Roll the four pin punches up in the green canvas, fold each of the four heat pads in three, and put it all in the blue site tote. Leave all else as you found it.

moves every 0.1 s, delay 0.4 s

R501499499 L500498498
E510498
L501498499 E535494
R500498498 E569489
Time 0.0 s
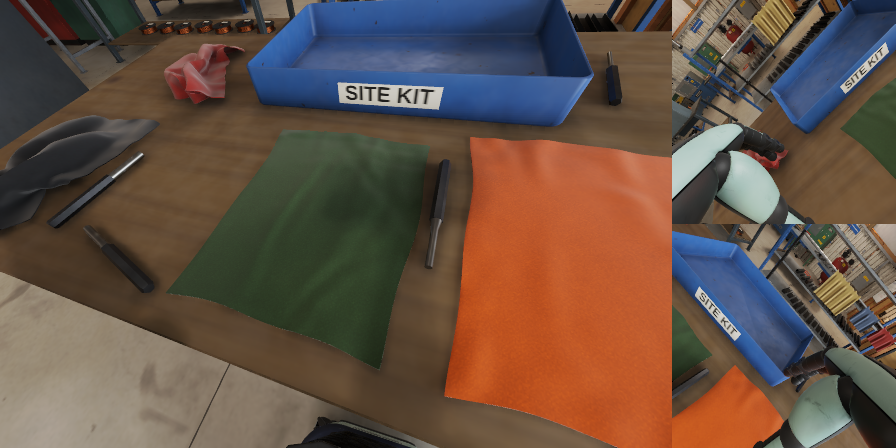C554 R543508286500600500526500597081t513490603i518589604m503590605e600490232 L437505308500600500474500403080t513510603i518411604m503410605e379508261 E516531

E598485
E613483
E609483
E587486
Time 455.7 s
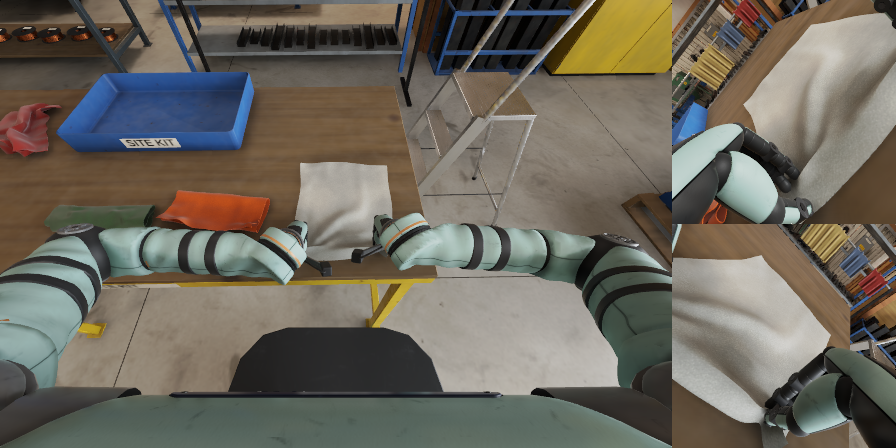C559 R523631316497600496501504600000t512532605i518540605m504540605e599587284 L479634315498600502496502400016t513483604i518451606m504455605e404587289 E500555

Lt502476493i499515494m500506495
L499502499t503466487i498520490m501509493
Li499516492m501508496
L499501500t501479490
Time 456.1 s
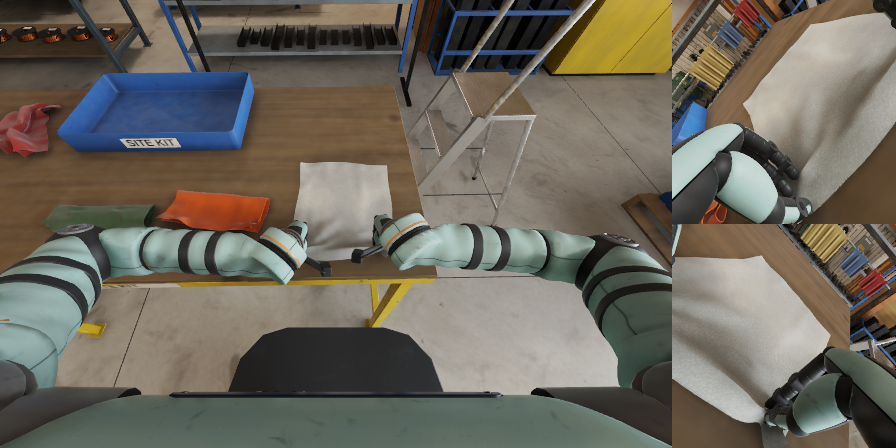C559 R523631316497600496501504600000t512532605i518540605m504540605e599587284 L479634315498600502496502400013t513482604i518451605m504460606e404587289 E500555

L499501501t501480491i498514494m501506498
L500500502i499515493m501505498
L500500501t503485493i499515493
L500499499t503484492i498516492
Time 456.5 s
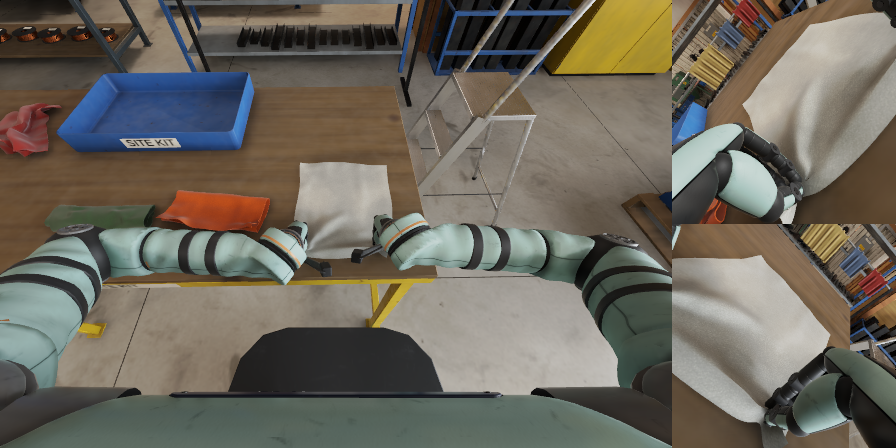C559 R523631316497600496501504600000t512532605i518540605m504540605e598587284 L479634315498600502496502400000t515465601i517460602m504465602e404587289 E500555

Lt503483492i498517492
Li498518491
Lt503482491
Li497518490
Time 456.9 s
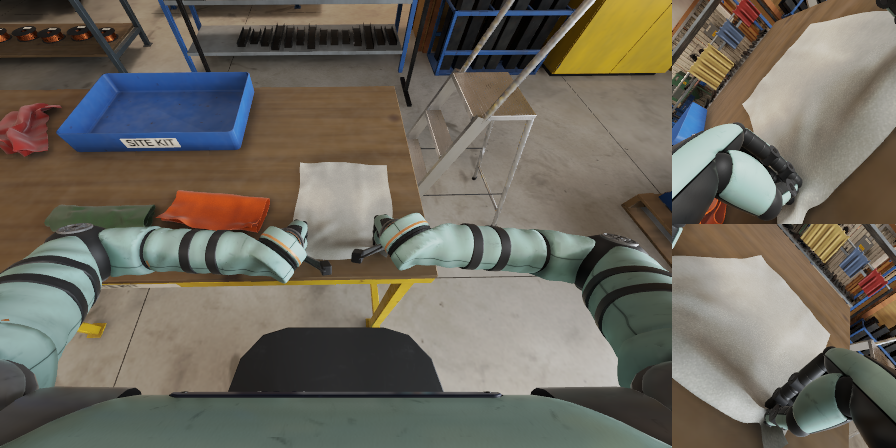C559 R523631316497600496501504600000t512532605i518540605m504540605e599587284 L479634316498600502496502400000t513462600i517461604m504467602e404587289 E500555

hold
R500498499 L500498500499500500500
R500497500 L500496501t504481490
R500496500499501500500 L500494502498500499500
R500496500498501500500 L500492503497500499500i497519489
R500496500498501501500 L500492504496500499500
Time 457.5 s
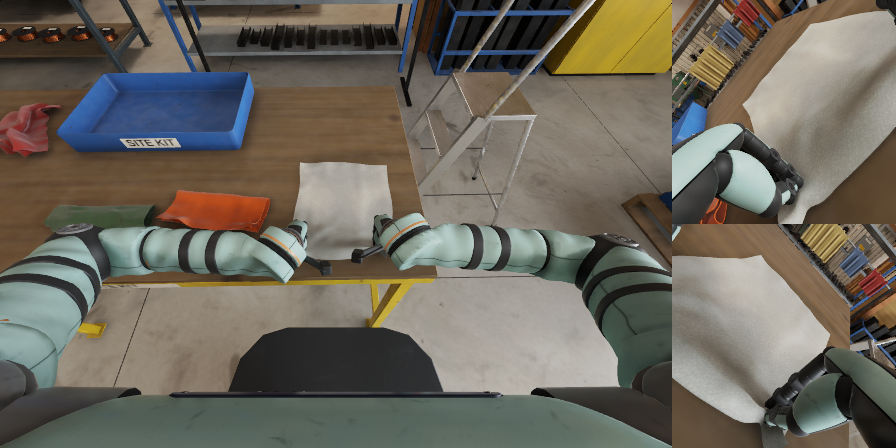C559 R523631316497600496501504600000t512532605i518540605m504540605e599587284 L479634316498600502496502400000t512462601i518461604m504467602e404587289 E500555

R500495500 L500491504496499498500
R500495500499501500500 L499492504497499499500i497517490m500501497
R500496500 L499493503497500499500t502489494i499511494m500498499
R500497500499500500500 L500494502t501497498i500505498m499496501
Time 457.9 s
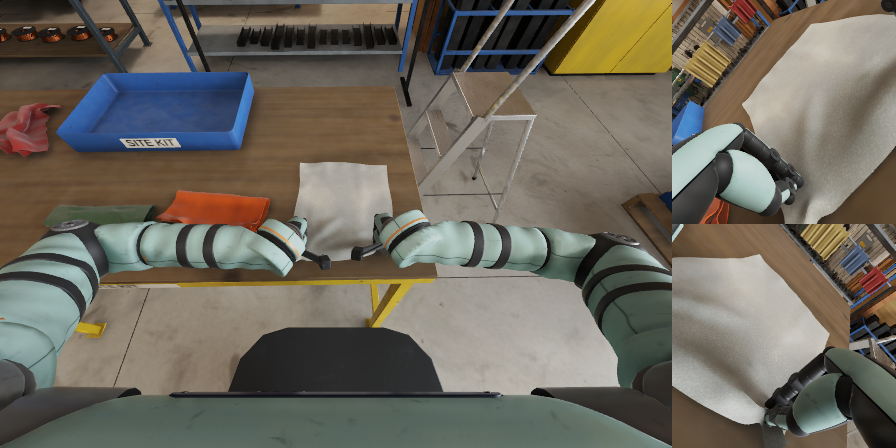C559 R523630317497600494501506600000t512532605i518540605m504540605e598587285 L479632317499600498496498400000t512461601i518461604m504467602e404585290 E500555

R500497500 L500495501498500499500t499506501i501501500m499493505
L500497501t499509502i502501500m498491506
R500498499500501500500 Lt498508501
hold
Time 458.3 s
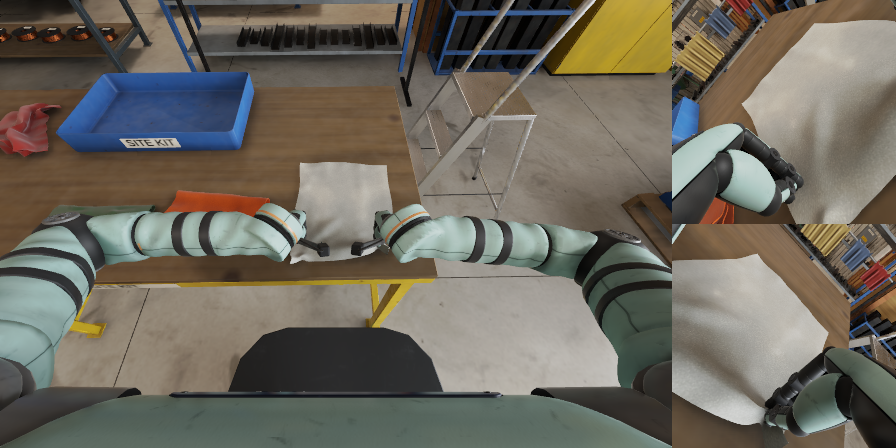C559 R523629317497600493503507600000t512532605i518540605m504540605e598586285 L479630319501600493497493400000t512460601i518460605m504467600e403582291 E500555

Lm500498501
Lt501491497i499507497m501503498
Lt501493498i499504498m501500498
L501499498501500501500t500505501i501491502m500489501
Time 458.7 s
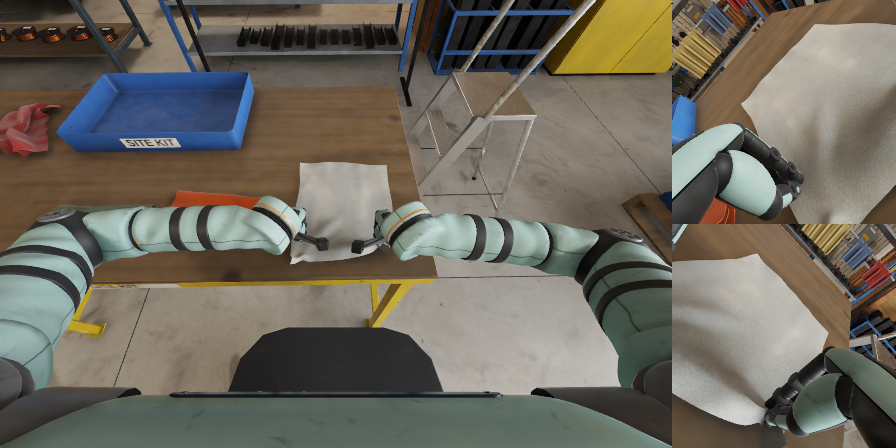C559 R523628317496600492503508600000t512532605i518540605m504540605e598586286 L479629319502600491497491400000t512466601i519458605m503461604e403581292 E500555

L501499497t500519503i501477503m499479502
L501499496502500500500t500523503i500474503m500478502
L502499496502500500500i499482500m500485500
L502499496502500500500t500509500i498491498m501491499
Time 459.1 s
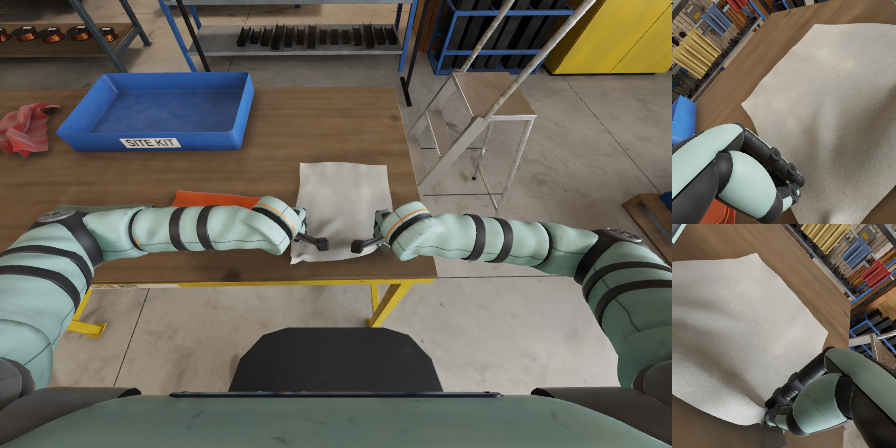C559 R523628317496600492503508600000t512532605i518540605m504540605e598586286 L479629319502600491497491400000t512465601i519461604m503460604e403582292 E500555

L502500496502500500500t500503500
L502500496502500500500
L501499496502500500500t501499501
L501500496502500501500t501499501
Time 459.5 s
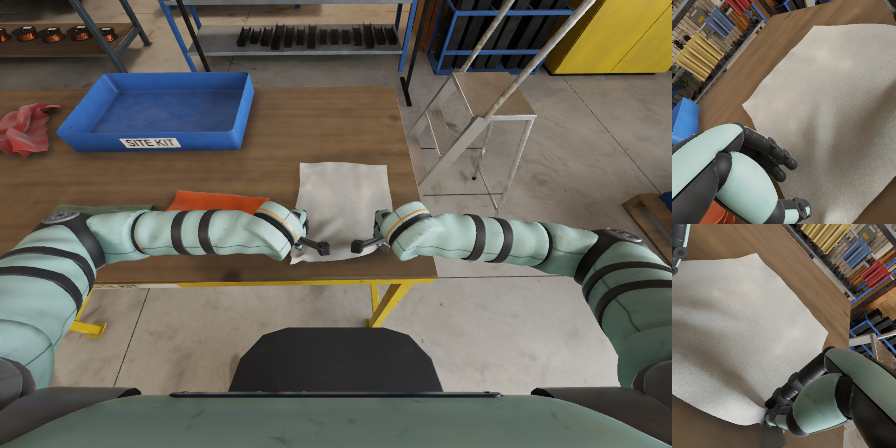C559 R523628317496600492503508600000t512532605i518540605m504540605e598586286 L480629318501600493497493400034t512485604i520437608m503439606e404583292 E500555

L501500496502500501500
L502500497502500500500
L502499497502500500500
L501499496502500500500
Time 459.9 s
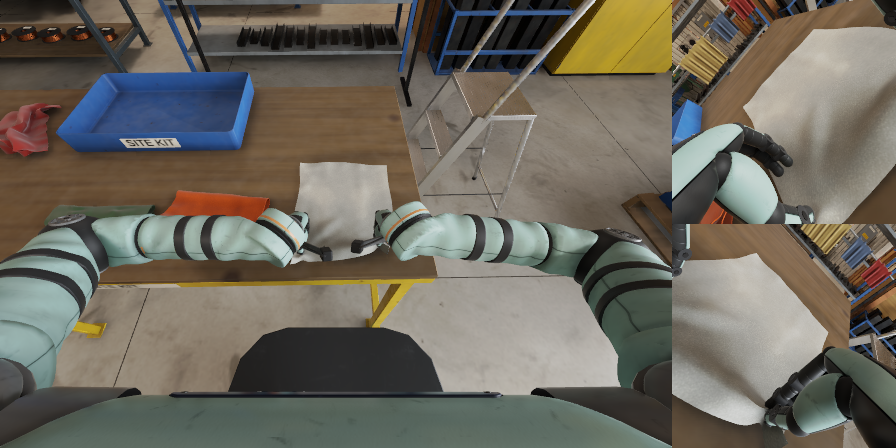C559 R523628317496600492503508600000t512532605i518540605m504540605e598586286 L480629317501600496497496400041t512488604i518434605m503434605e404584291 E500555

L501500496
L502500497501500501500
L501499497502500501500
hold
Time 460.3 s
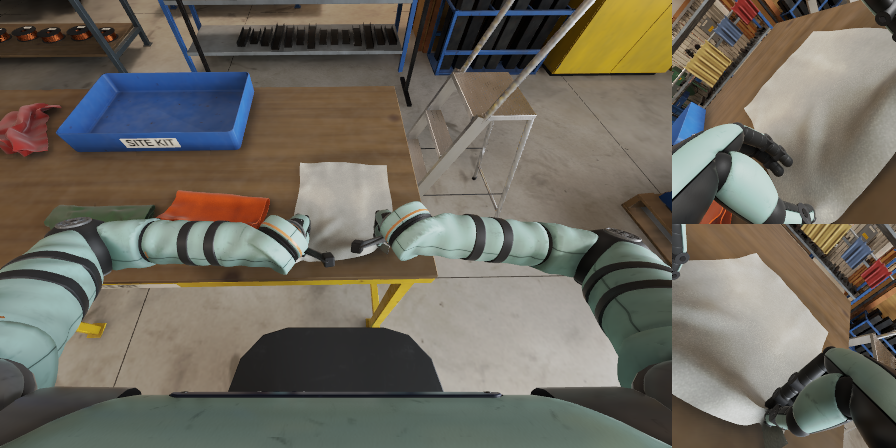C559 R523628317496600492503508600000t512532605i518540605m504540605e598586286 L481630316500600499497499400040t513487604i518434605m503434605e405585291 E500555

L500499498
hold
hold
hold
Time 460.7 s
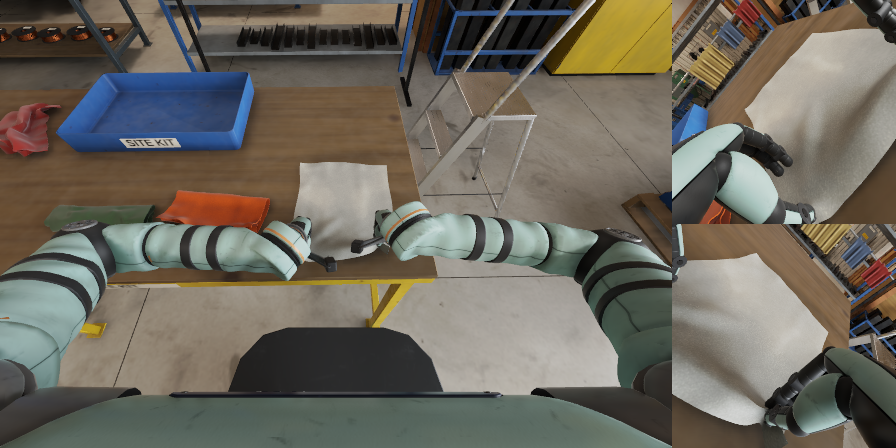C559 R523628317496600492503508600000t512532605i518540605m504540605e598586286 L482630315499600502497502400040t513487604i518434605m503434605e406587290 E500555

L500500499500500499500
L500501499
L500503500500500499500
L500504500500500498500
L500503499500500498500
L500502499
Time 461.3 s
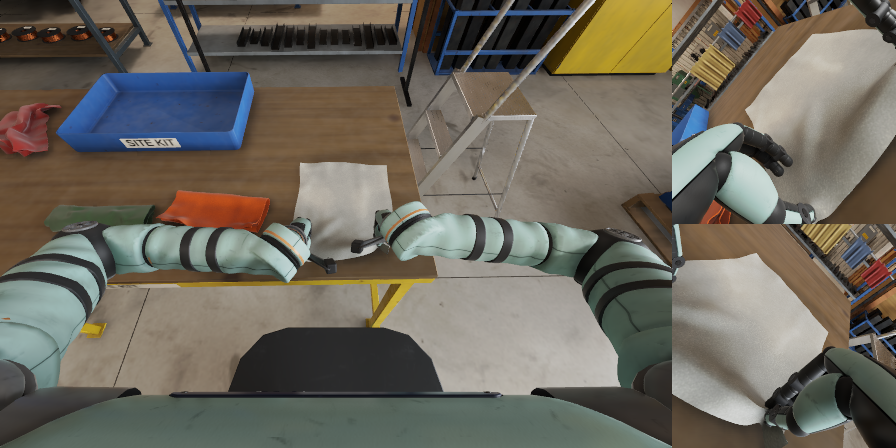C559 R523628317496600492503508600000t512532605i518540605m504540605e598586286 L482630315500600502497502400040t513487604i518434605m503434605e406587290 E500555

L500502499500500499500
L500501499e498497501
hold
hold
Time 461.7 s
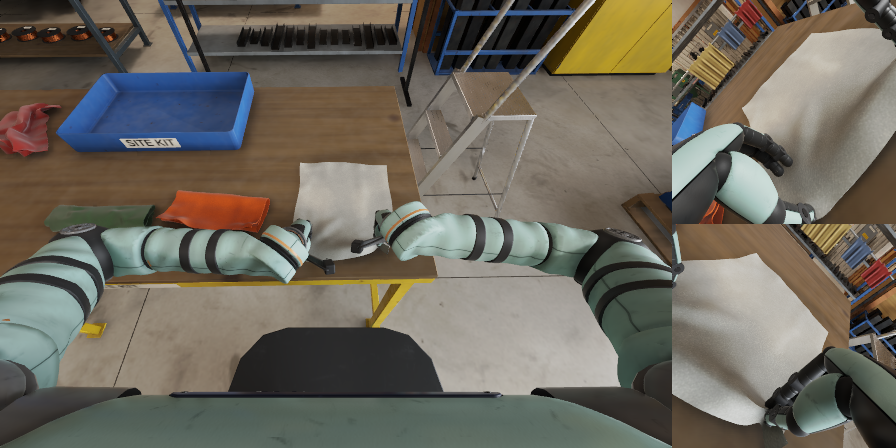C559 R523628317496600492503508600000t512532605i518540605m504540605e598586286 L482632315502600502497502400040t513487604i518434605m503434605e405587289 E500555

L500499499
hold
hold
L500500499
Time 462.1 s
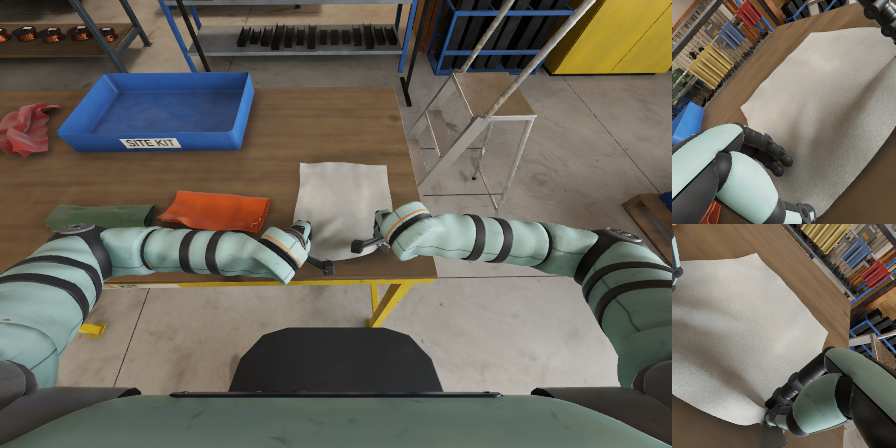C559 R523628317496600492503508600000t512532605i518540605m504540605e598586286 L482633315503600502497502400040t513487604i518434605m503434605e405587289 E500555

L500501499
L500501499
L500501499
hold
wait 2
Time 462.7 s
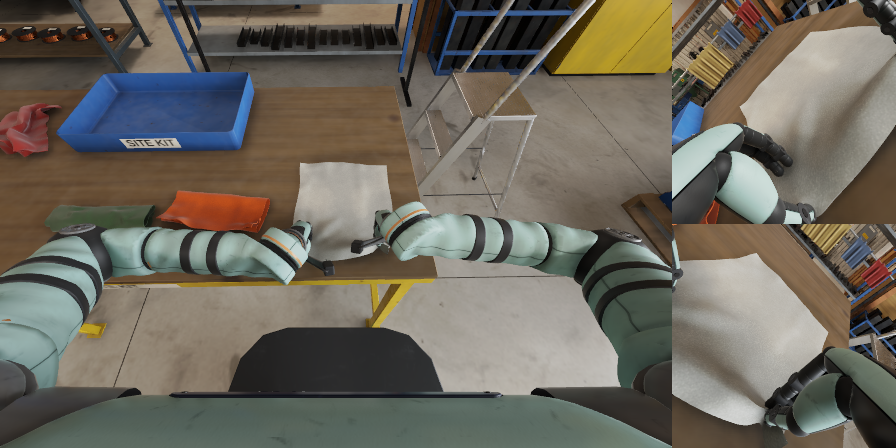C559 R523628317496600492503508600000t512532605i518540605m504540605e598586286 L482634315503600502497502400040t512487604i518434605m503434605e405587289 E500555

hold
L500501499
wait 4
Lt501495500i500506500m500506500
Lt500489500i500512500m500511500
Lt500488500i500512500m500512500
Lt500488500i500513500m500512500
Lt500488500i499506500m500505500
Lt501496500i499506500m500505500
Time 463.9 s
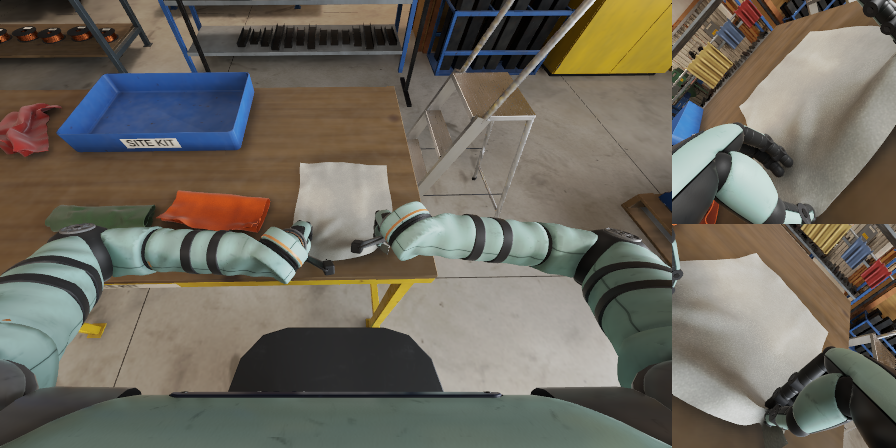C559 R523629317496600492503508600000t512532605i518540605m504540605e598586286 L482634315503600501497501400037t512486604i518437606m503437605e405587289 E500555

Lt501495500m500504500
Lt501496499i500504499m500502500
Lt501490497i500507497m500503498
Lt502485495i500510496m500505498
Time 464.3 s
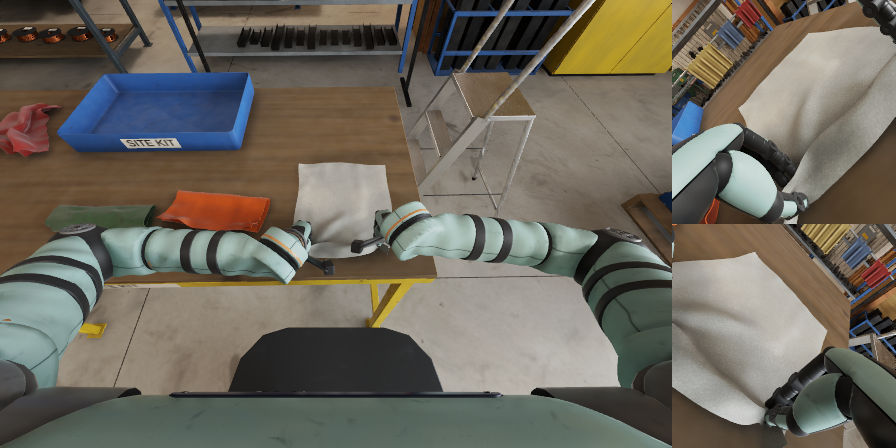C559 R523629317496600492503508600000t512532605i518540605m504540605e598586286 L482634315503600501497501400013t512475605i518449606m503448605e405587290 E500555

Lt502486495
L500500500
L499500501
L499501501
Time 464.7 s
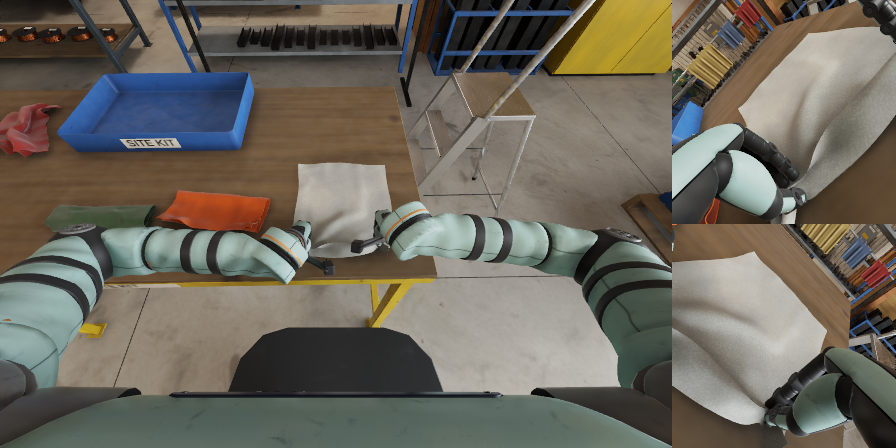C559 R523629317496600492503508600000t512532605i518540605m504540605e598586286 L482634315503600501497502400005t513471604i518454605m503452605e405587290 E500555

L500501501
L500501501t500491497
L500501502t500492497i499506498
Lt500492498m500501499
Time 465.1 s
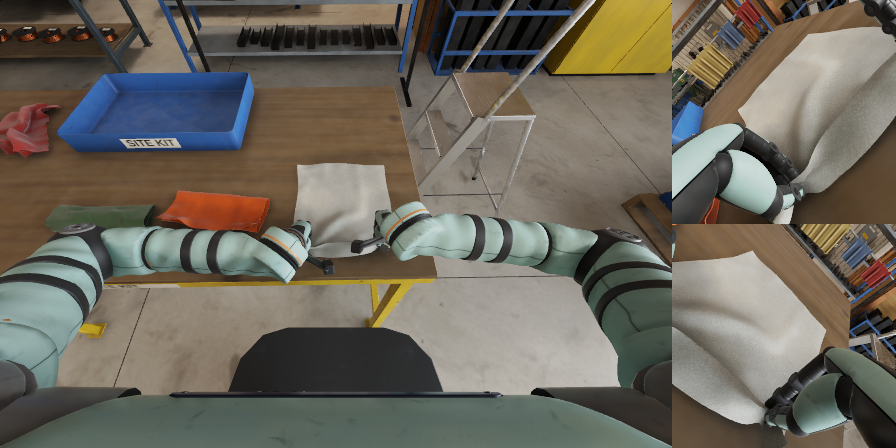C559 R523628317496600492503508600000t512532605i518540605m504540605e598586286 L482634316503600502497502400001t514468603i518455604m503453604e405587289 E500555

L499501501t500493498
L499501502t500493498i500505498
Lt500494499i500504499m500501500
L499501501t500495499
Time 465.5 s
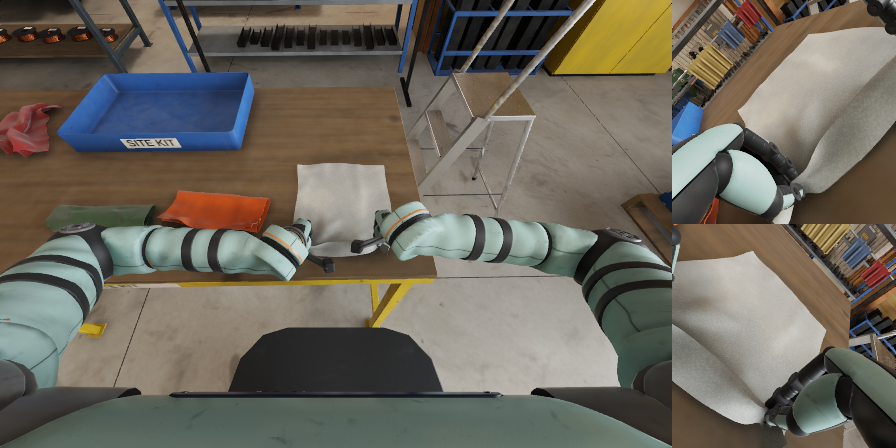C559 R523629317496600492503508600000t512532605i518540605m504540605e598586286 L482634317503600502497502400001t514468603i518455605m503454604e405587290 E500555

L500501501
Lt500496499
Lt500497499i499503499
Lt499498499i500502499
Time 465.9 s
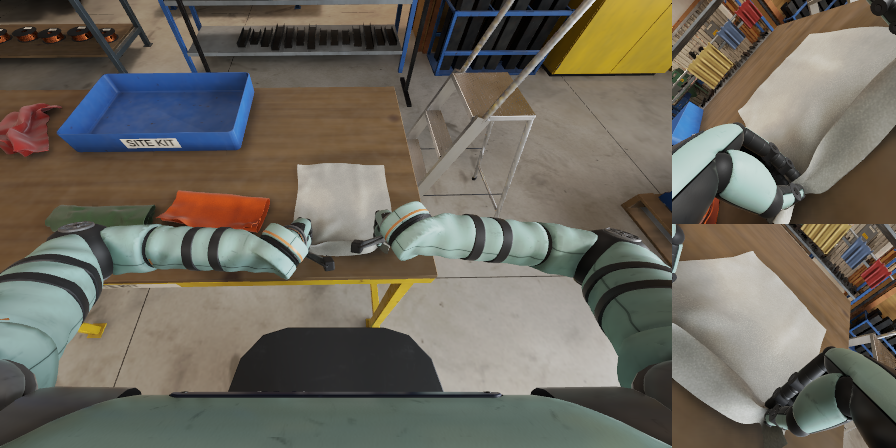C559 R523629317496600492503508600000t512532605i518540605m504540605e598586286 L482634317503600502497502400001t514468604i518455605m503453604e405587290 E500555

Lt499499500i500501500m501500500
hold
Lt499499500
Lt499500500
Lm499500500
Lt500496499i500503499m499501500
Lt500492497i499505498m500502499
Lt500491497m500503499
Li499505498
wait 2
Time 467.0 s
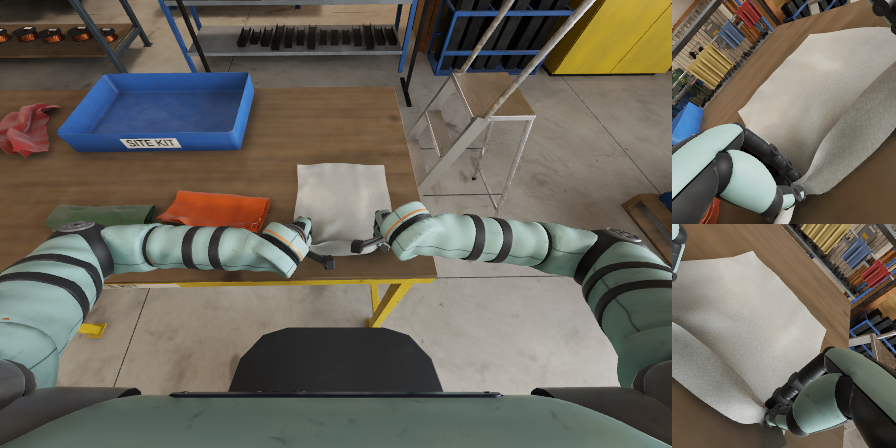C559 R523629317496600492503508600000t512532605i518540605m504540605e598586286 L482634318503600502497502400002t513469604i518456605m503453605e405586290 E500555

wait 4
L499500500499500500500
L499498500498500500500
L499495501497500500500
L499493501497500500500
L499492501497500500500
L499491501496500500500
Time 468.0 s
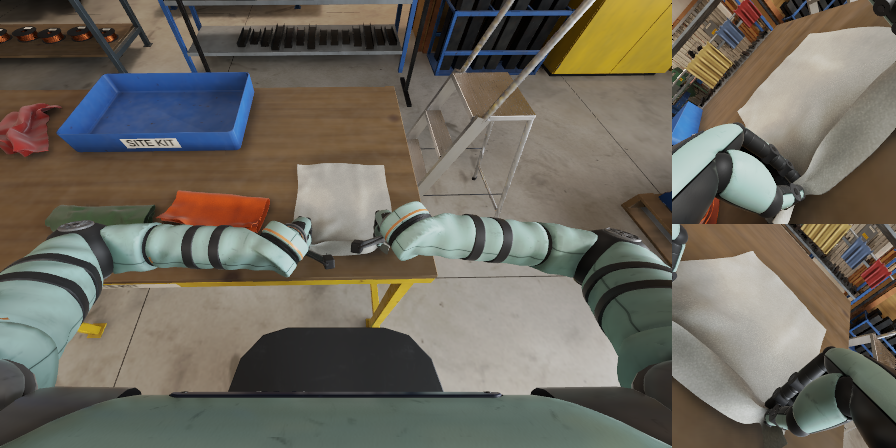C559 R523629317496600492503508600000t512532605i518540605m504540605e598586286 L482634318503600500497501400001t513469604i517456605m503454605e405586290 E500555

L500492500496500500500
L500494501497500500500
L499495501
L499496500499500500500
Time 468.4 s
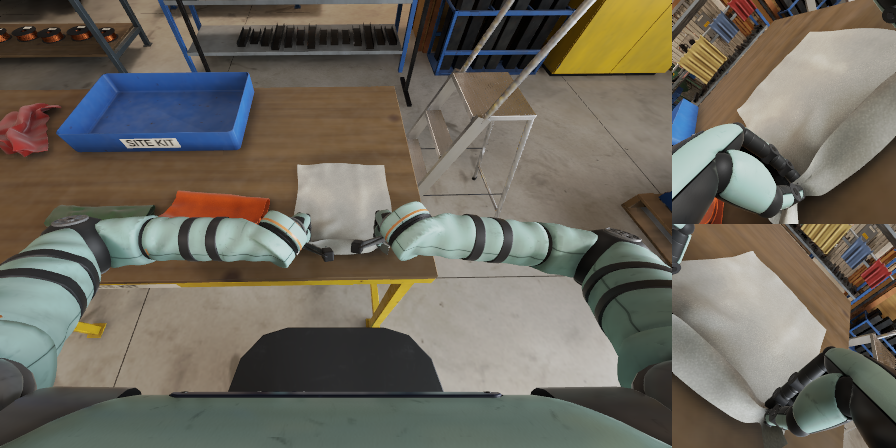C559 R523628317496600492503508600000t512532605i518540605m504540605e598586286 L482631318503600495497495400001t513469604i517456605m503454605e405584291 E500555

hold
hold
hold
R500496502498499500500 L500495500498500500500
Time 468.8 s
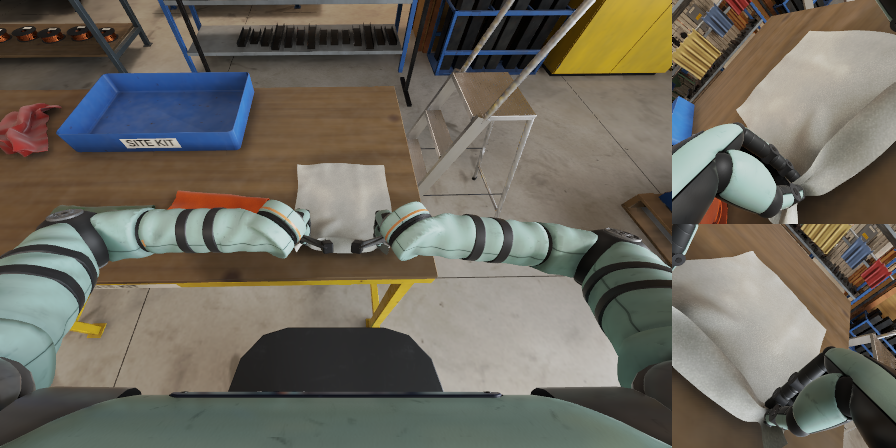C559 R523628317496600492503508600000t512532605i518540605m504540605e598586286 L482629319503600491497492400001t513469604i517456605m503454605e404582292 E500555

R500492505496498500500 L500491502496499500500
R500490507494498500500 L499488504495499500500
R500489509493498500500 L499487506493499500500
R501489510492498500500 L499489507492499501500
R501491511492499500500 L500490508492500501500
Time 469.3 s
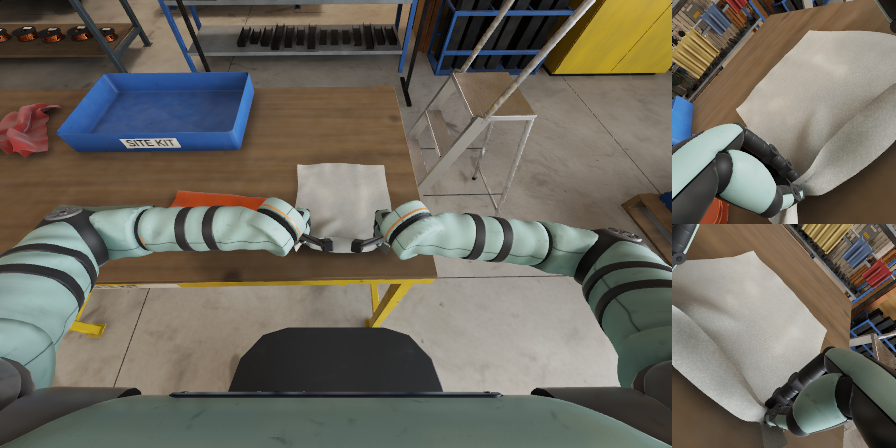C559 R523628318496599490503510599000t512532605i518540605m504540605e598585286 L482629319503599490496490401001t513469604i517456605m503454605e404581293 E500555

R500492511492500500500 L500491510493500500500
R500492511492500500500 L500492511492500500500
R500493512492500500500 L500494511492500500500
R500495512492500500500 L500495511492500500500
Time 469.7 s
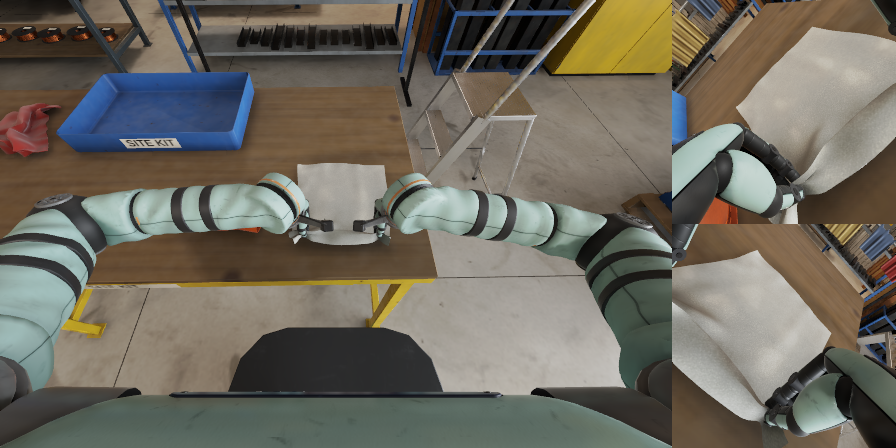C559 R524624321497598480500520598000t512532605i518540605m504540605e598580290 L481624321503598480498480402001t513469604i517456605m503454605e405577296 E500555

R500497512492499500500 L499497512492500500500
R500500512492499500500 L500500512492500500500
R500501512492500500500 L500502512492501500500
R500503512492500500500 L500503512492501500500
